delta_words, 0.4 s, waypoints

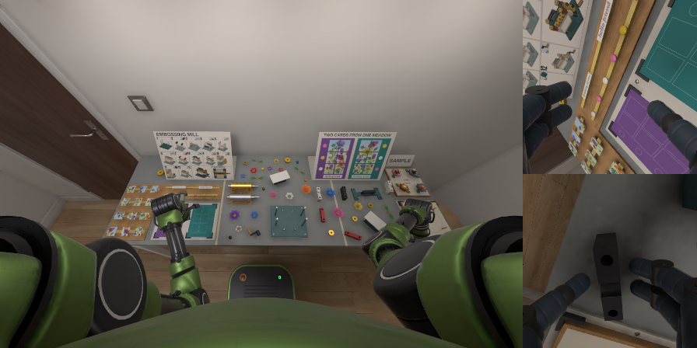R 705 909 221, 9 99 5, -52 0 85, 36, tips 0 -27 145, 12 26 147, -12 26 147. L -371 798 338, -20 73 65, 21 68 -70, 69, tips 0 44 145, 12 -43 147, -12 -43 147. Base. Head 0 57. Camera 938, 0 84 54, 100 0 0

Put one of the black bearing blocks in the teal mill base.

R right 0 tipaway 0 close 13t500508500i500493500m500493500 L right 0 tipaway 0 open 1t500500500i500500500m500500500 B500500500
